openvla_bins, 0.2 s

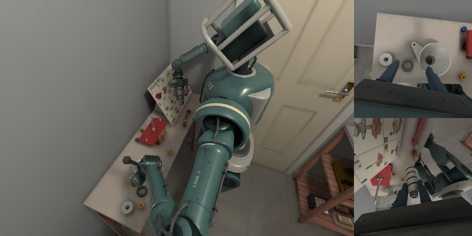R 21 -125 1042, 10 98 16, 99 -12 12, 26. L -170 269 743, -37 50 78, 51 -59 63, 69. Base. Camera 839, 0 -72 -69

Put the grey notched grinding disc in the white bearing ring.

128 128 128 128 128 128 41 138 154 130 134 121 135 161 128 128 128
